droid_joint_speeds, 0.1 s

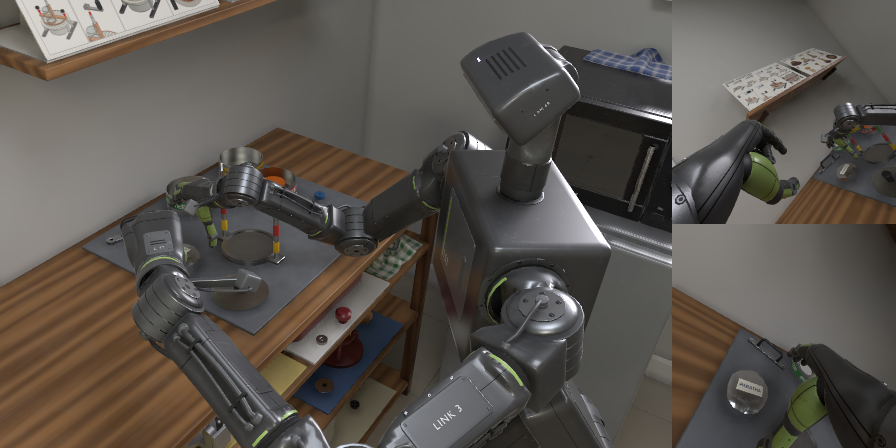R joints 33 24 -15 103 -15 -99 50, 561 -361 132, 19 -21 -96, 64 -71 28, 96, tips 15 -22 118, 21 115 119, 4 115 120, -13 116 117, -28 113 96. L joints 78 40 -63 90 128 -39 -45, 542 11 343, 18 -68 -71, -19 68 -71, 23, tips 15 -20 125, 15 -74 125, 6 -43 74, -9 -40 66, -21 -39 60. Torso joints 442. Base. Camera 363 817 933, -7 -83 -56, -100 6 5

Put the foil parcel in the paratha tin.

[0.33, -0.27, 0.03, -0.66, -0.24, -0.22, 0.31, 0.00, 0.000, 0.000, 0.000, 0.000, 0.000, 0.000, 0.000, 0.000, 0.000, 0.000, 0.000, 0.000, 0.000, 0.000, 0.000, 0.00, 0.00, 0.00, 0.00, 0.00, 0.00, 0.00, 0.76, 0.000, 0.000, 0.000, 0.000, 0.000, 0.000, 0.000, 0.000, 0.000, 0.000, 0.000, 0.000, 0.000, 0.000, 0.000, 0.000, 0.000, 0.000, 0.00]
